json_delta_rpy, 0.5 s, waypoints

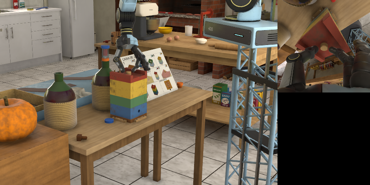R 402 -467 266, 5 28 -96, -98 20 0, 33, tips 0 -29 175, 30 100 174, 0 27 177, -30 100 174. Base. Camera 1169 1483 752, -38 -88 -28, -92 39 1

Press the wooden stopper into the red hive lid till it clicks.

{"arm": {"position": {"x": 21.3, "y": -2.5, "z": 18.1}, "rotation": {"roll": -13.2, "pitch": -0.8, "yaw": -0.3}, "grip": 0.26, "thumb": {"thumb_x": 0.0, "thumb_y": -4.0, "thumb_z": 0.5}, "index": {"index_x": 0.0, "index_y": 21.7, "index_z": -14.4}, "middle": {"middle_x": 0.0, "middle_y": 4.1, "middle_z": 0.7}, "ring": {"ring_x": 0.0, "ring_y": 23.6, "ring_z": -15.7}}}
